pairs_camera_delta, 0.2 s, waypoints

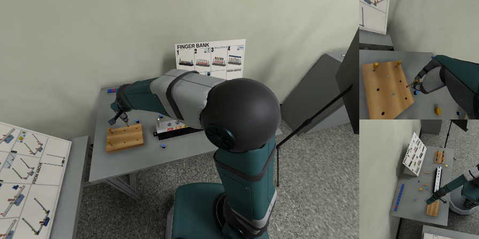R -258 -1 648, 0 61 79, -75 -52 40, 0, tips 15 36 124, 16 57 126, 7 44 65. Base. Head 5 53. Camera 1424, 0 -61 -79

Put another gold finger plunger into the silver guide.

position x=+50 y=-28 z=-4 rotation rx=+0.0 ry=+3.0 rz=+3.9 grip=+1 thumb thumb_x=+1 thumb_y=+12 thumb_z=-4 index index_x=+2 index_y=-13 index_z=-5 middle middle_x=+0 middle_y=+0 middle_z=-1
